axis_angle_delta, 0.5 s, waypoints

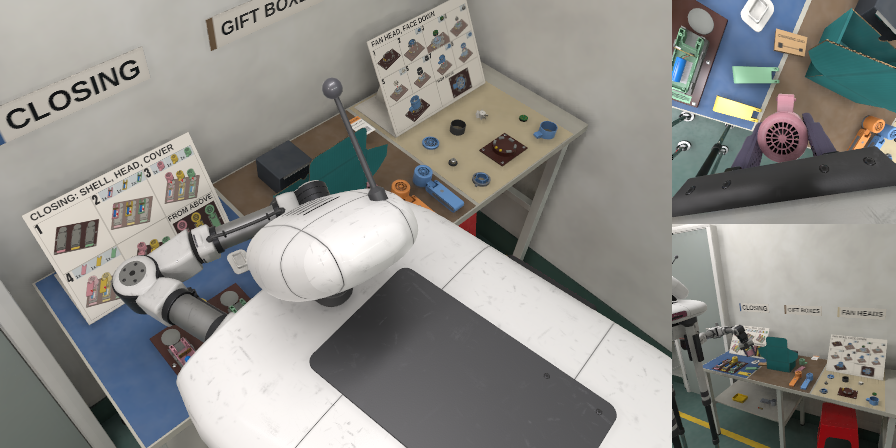R 502 -313 176, 22 -21 -95, 50 -82 29, 51. Base. Camera -118 323 1283, 43 -49 -76, -75 -66 1

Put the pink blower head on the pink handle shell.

position: 2.5 10.5 -0.1; rotation: -0.12 0.30 0.95 47.8; gripper: 4.1
base: 0.0 0.0 0.0
